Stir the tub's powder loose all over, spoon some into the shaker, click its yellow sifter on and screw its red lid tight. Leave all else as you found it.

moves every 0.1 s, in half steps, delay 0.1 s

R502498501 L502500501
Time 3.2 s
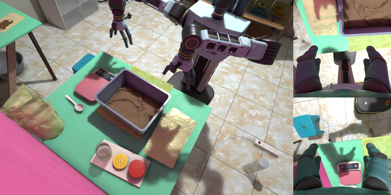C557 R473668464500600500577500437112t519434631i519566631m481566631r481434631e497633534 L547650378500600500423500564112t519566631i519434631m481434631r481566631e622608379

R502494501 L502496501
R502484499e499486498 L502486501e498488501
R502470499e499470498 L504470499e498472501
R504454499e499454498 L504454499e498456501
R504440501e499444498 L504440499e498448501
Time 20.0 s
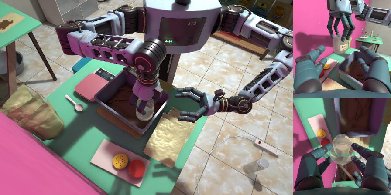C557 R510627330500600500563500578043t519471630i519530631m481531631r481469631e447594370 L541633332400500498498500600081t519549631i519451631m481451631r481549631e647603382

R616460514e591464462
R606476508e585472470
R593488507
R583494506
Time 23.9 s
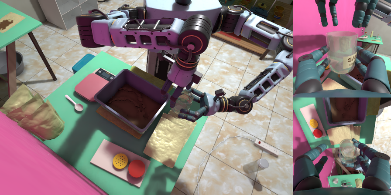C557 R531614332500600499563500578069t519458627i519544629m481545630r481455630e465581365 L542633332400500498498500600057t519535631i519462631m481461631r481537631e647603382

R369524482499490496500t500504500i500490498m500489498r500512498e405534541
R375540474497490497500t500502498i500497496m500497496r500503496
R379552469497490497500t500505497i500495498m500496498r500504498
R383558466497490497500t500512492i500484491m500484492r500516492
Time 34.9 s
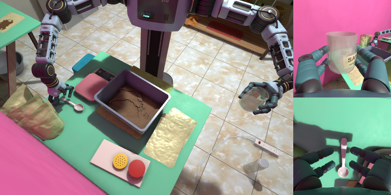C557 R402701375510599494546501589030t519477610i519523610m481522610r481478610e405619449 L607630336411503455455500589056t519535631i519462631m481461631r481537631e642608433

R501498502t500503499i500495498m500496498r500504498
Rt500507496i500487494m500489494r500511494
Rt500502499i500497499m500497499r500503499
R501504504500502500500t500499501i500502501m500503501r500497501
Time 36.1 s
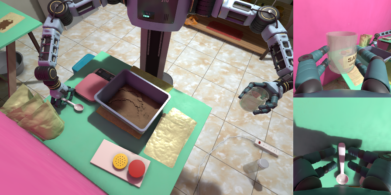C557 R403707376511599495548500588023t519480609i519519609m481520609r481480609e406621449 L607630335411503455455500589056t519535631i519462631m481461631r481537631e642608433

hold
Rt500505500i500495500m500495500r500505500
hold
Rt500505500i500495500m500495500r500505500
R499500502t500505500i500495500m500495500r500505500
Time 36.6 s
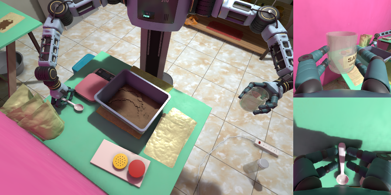C557 R403707376511599494548500588015t519485609i519516609m481516609r481484609e406621448 L607630336411503455455500589056t519535631i519462631m481461631r481537631e642608433

Rt500505500i500495500m500495500r500505500
Rt500505500i500495500m500495500r500505500
Rt500499500i500501500m500495500r500505500
Rt500501500i500499500m500499500r500501500
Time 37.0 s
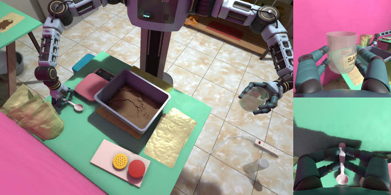C557 R403707376511599494548500588007t519489609i519512609m481511609r481489609e406621448 L608630336411503455455500589056t519535631i519462631m481461631r481537631e642608433

Rt500502499i500496498m500497498r500502498
Rt500504498i500495497m500496497r500503497
Rt500503498
hold
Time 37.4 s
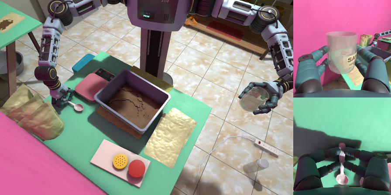C557 R403707376511599494548500588004t519490608i519511608m481510609r481490608e406621448 L608630336411503455455500589056t519535631i519462631m481461631r481537631e642608433

Ri500498499
Rm500497498r500503499
Rt500503498i500497499m500497497
hold
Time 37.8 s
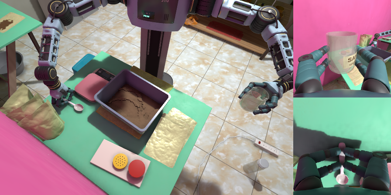C557 R403707376511599494548500588004t519490608i519510607m481509608r481491607e406621448 L608630336411503455455500589056t519535631i519462631m481461631r481537631e642608433

R501500502
R501494502i500495498m500497499r500503499
R501486502t500504497i500495497m500496498r500504498
R501474502
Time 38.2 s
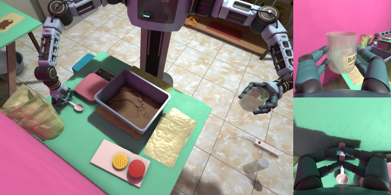C557 R403707376511599494548500588003t519490608i519510608m481509607r481491608e406621449 L607630335411503455455500589056t519535631i519462631m481461631r481537631e642608433

R499458502i500494496m500495496r500505496 L501498504
R499426502
R501396502
R501370502
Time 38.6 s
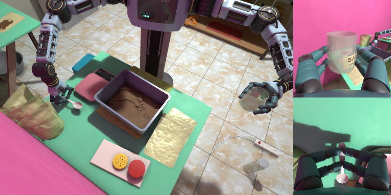C557 R403699376511599494548500588003t519490608i519510608m481509608r481491608e404619450 L608630336411503455455500589056t519535631i519462631m481461631r481537631e642608433

R502360501499502498500
R510358499501512496500
R526360495501526489500
R553370488505552480500
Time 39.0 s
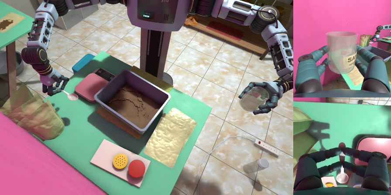C557 R403678375511599493551500586003t519491608i519510608m481509608r481491608e401612455 L608630336411503455455500589056t519535631i519462631m481461631r481537631e642608433

R581384480508576471500e507468488
R608404472513594465500e511474474
R628422467518602460500e515476471
R637434464523604456500
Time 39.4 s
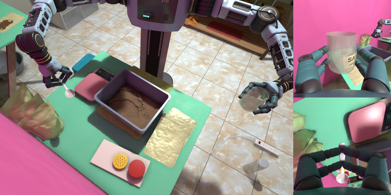C557 R416660372522597490580488559003t519491608i519510608m481509608r481491608e402607454 L608630336411503455455500589056t519535631i519462631m481461631r481537631e642608433

R641438463527604453500 L499498502
R643442463530604452500
R644446464535602453500
R644452464539598452500e528486457
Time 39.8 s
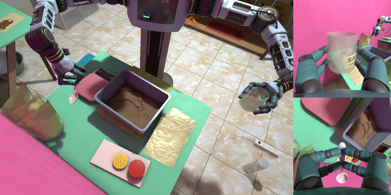C557 R439650365538592486593463504003t519491608i519509608m481509608r481491608e404605449 L608630336411503455455500589056t519535631i519462631m481461631r481537631e643609434

R646460464541594451500e531486454
R643468463544590450500e534490451 Le495496495
R643478463546588450500e535494455
R641486463548584449500
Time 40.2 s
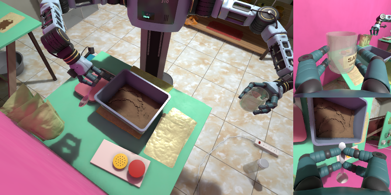C557 R462644359552584483569448451003t519491608i519509608m481509608r481491608e409603443 L608631336411503455455500589056t519535631i519462631m481461631r481537631e643609434

R639496464551580451500
R637502464555576450500
R635508465556574449500
R635510465558572449500e554516448
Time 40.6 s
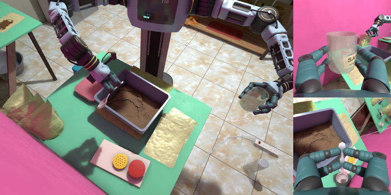C557 R484643353564574480526455415003t519491608i519509608m481509608r481491608e415603435 L608631336411503455455500589056t519535631i519462631m481461631r481537631e643609434

R636512467560568448500e557514451
R636512467558560453500
R630512468552552456500
R610510472537536469500
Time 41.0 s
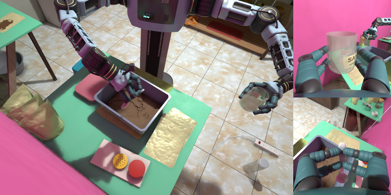C557 R506644347575563478484484402003t519491608i519509608m481509607r481491608e424605427 L608631336411503455455500589056t519535631i519462631m481461631r481537631e642608434

R583508479521524480500
R549504489510512491500
hold
R506500500
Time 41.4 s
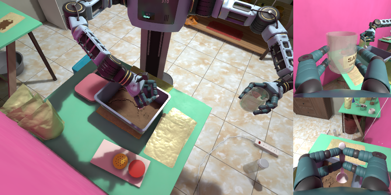C557 R519646344578558476471500404003t519491608i519509608m481509607r481491608e433607421 L608631335411503455455500589056t519535631i519462631m481461631r481537631e642608434

hold
hold
R496508501491502496500
R494520500481506493500
R489540499467510486500
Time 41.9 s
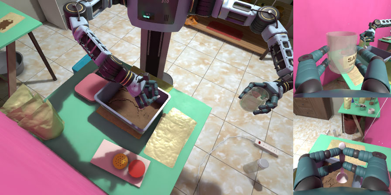C557 R520646343578557475470500405003t519491608i519509608m481509607r481491607e434608421 L608631336411503455455500589056t519535631i519462631m481461631r481537631e642608434

R484554496455512481500
R482568497449514481500
R483578498449514481500t500502500i500497499m500497499r500503499
R487584499458514485500e492620538
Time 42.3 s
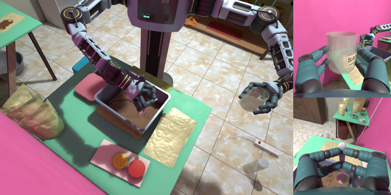C557 R518653342581544461464483408002t519491607i519509608m481508607r481492607e428617425 L608631336411503455455500589056t519535631i519462631m481461631r481537631e642608434

R491588498470510488500e510616535
R495586497481508493500
R499580498
R502566499495502497500
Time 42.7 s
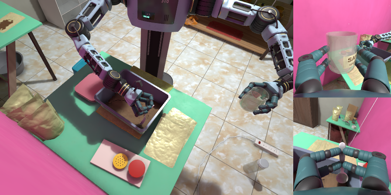C557 R517666341581529449457469415002t519491608i519509608m481508608r481492608e427635430 L608631336411503455455500589056t519535631i519462631m481461631r481537631e642608434

R499550504
R479532520502500506500
R454520538506500515500
R427512560510498522500
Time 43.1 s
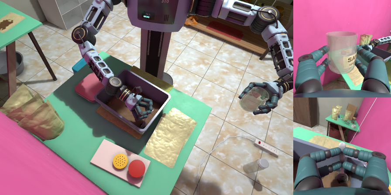C557 R517675341581528448457467416002t519491608i519509608m481508608r481492608e430643433 L608631336411503455455500589056t519535631i519462631m481461631r481537631e642608433

R410510573512498528500 Lt500472493i500547481m500549480
R400510582512498530500e415406536
R397512585515498531500e424406540
R395514585515496531500e432412548
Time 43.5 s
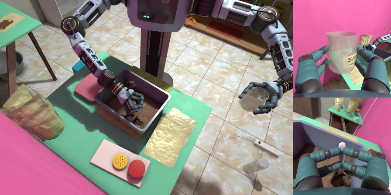C557 R506678350577539449461466415002t519491608i519509608m481508608r481492608e418632437 L608631336411503455455500589056t519535631i519463631m481461631r481537631e642608433

R397516585515496531500e442420551
R405516578514496527500
R419512568515498523500
R452506553518502512500
